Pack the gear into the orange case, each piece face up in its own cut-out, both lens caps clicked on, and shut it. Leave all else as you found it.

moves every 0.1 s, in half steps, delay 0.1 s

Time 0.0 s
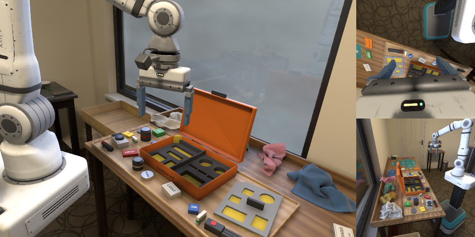C523 R493561396500600500407500537110e408469407

hold
B504500500
B513500500
B520500500
B519500500
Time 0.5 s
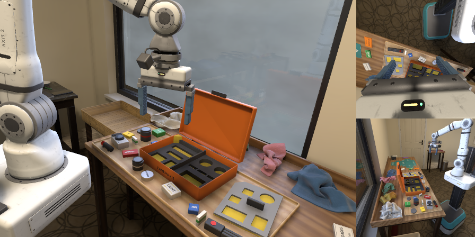C523 R494561399500600500407500537110e409469409

B511500500
hold
hold
hold
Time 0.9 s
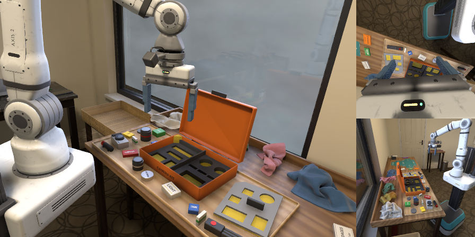C523 R496561403500600500407500537110e411469414

hold
hold
hold
hold
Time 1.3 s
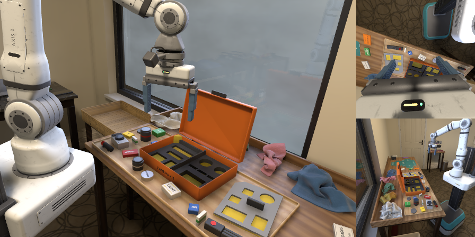C523 R496561403500600500407500537110e411469414

R506506503500502500460
R516514504500506500460
R539536508500514500460
R563558515500524500460
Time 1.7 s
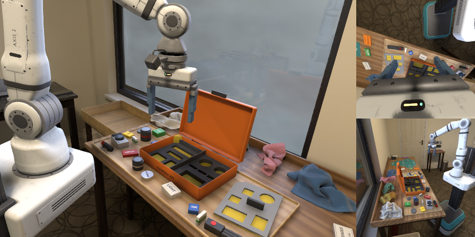C523 R498563404500600500409500540095e413469414

R587576521500530500460
R600582524500532500460
R593586523501532499460
R577588520500528497460
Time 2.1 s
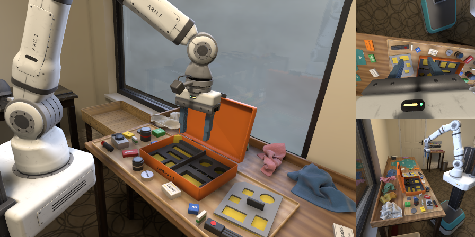C523 R517579408499600500420499559059e434473413

R549586512500520497464
R524586506
R509586503501504499500
R501586501
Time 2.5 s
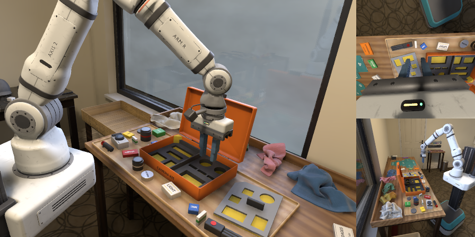C523 R526598411500600500427500569023e452481413

R500586500
R499586499
R500586500
R500586500
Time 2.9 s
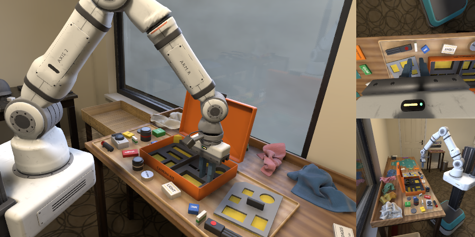C523 R526616411500600500428500569019e463488412

R500586500
R499584499
R499576499
R500566500
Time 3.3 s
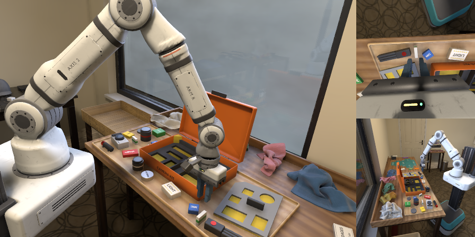C523 R526635411500600500428500569019e474498412

R500544500
R499522501
R500508500
R500502500
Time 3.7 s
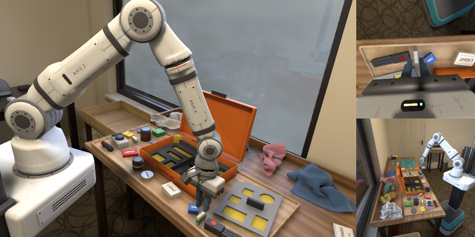C523 R526643411500600500428500569019e480504411

hold
hold
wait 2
R500508500
R499516501
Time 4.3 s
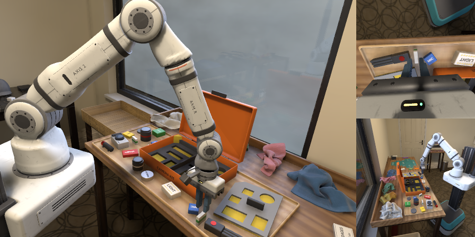C523 R526643411500600500428500569019e480504411

R500532503
R500542503
R500538500
R500524500499498499481
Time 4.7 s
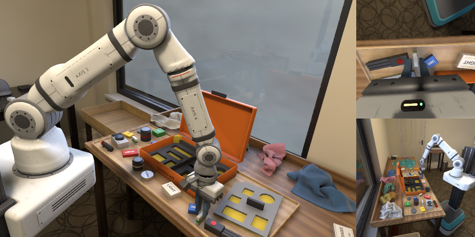C523 R526649411500600500428500569019e484509411

R500510500
R500502500500500500500
hold
hold
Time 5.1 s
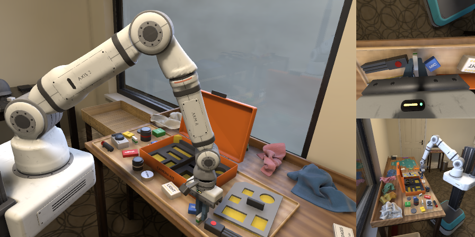C523 R526652411501600500427500569011e485511412

hold
R500486503
R500470506500496500500
R506440520500480500500
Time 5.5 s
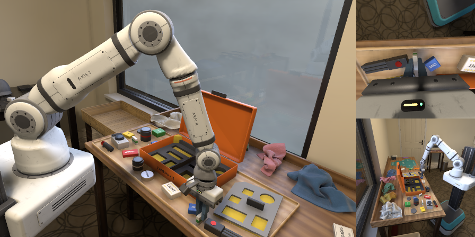C523 R526652411500600500427500569011e485510412

R513416539500462500500
R519420564499444501500
R523444581499432501500
R527472588500426500500
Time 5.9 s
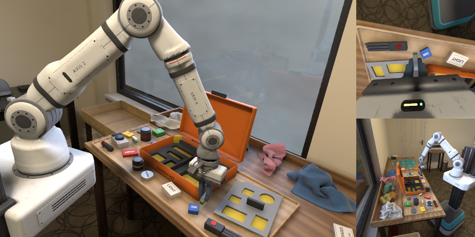C523 R529637419500600500412500548011e478501417

R529490589500426500500
R526500590500426500500
R528502591500426500500
R526500590501426501500
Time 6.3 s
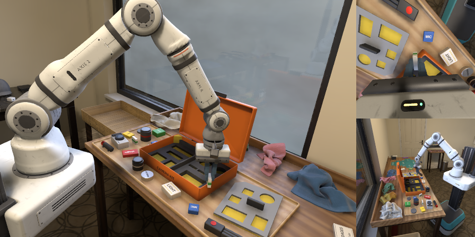C523 R534633438500600499400500494011e478502428

R525500588501426501500
R521502577501434499500
R519506562501444499500
R513524536501464499500
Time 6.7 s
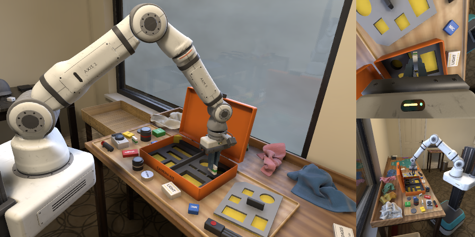C523 R539633457500600499417500444011e479507438

R505544515500482500500
R500544503
R500532500
R500516500
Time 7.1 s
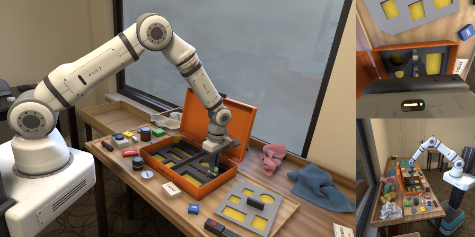C523 R541641462500600499428499430011e483513441

hold
hold
hold
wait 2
R500504500
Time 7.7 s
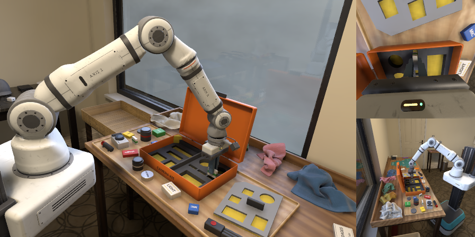C523 R541643462500600500428500431011e484515442

R500508500501500499500
R500510500
R499508499
R499510499
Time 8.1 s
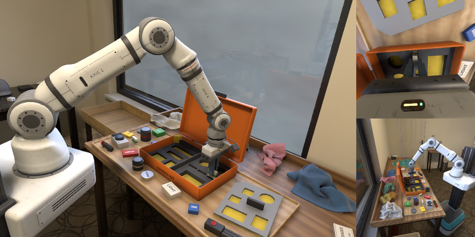C523 R541645462501600500428501431011e484515442

R500510500
R500510500
R500510500
R500510500
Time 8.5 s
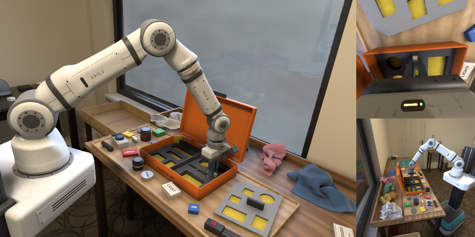C523 R541647462501600500428501431011e485517442

R500508500
R500504500
hold
R500500500
hold
R500500500500500500510
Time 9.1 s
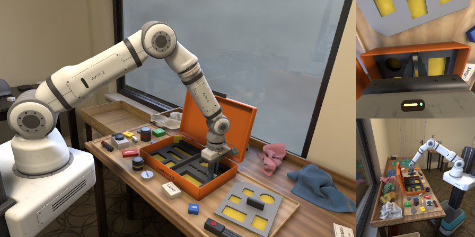C523 R541648462501600500428501431011e486518442

R500500500500500500507
hold
hold
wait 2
R500488500
